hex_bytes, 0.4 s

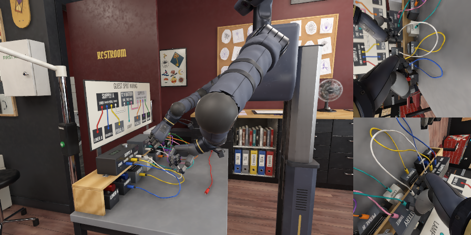R -119 289 933, -50 69 52, -35 38 -85, 8, tips 18 30 107, 18 63 108, 6 43 70, -10 41 61, -21 39 55. L -22 331 715, -59 71 -38, 60 8 -79, 7, tips 18 -31 107, 18 -63 108, 6 -43 74, -10 -40 66, -21 -39 59. Base. Camera 435, 0 16 99, 100 3 0

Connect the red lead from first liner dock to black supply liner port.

A8B53A7AF97B88CB1CEB27F18087F380080080080080381F8027FC8237FA8038119BA9477626C58236AFEB7800800800800800800800800800800800800800800800800800800
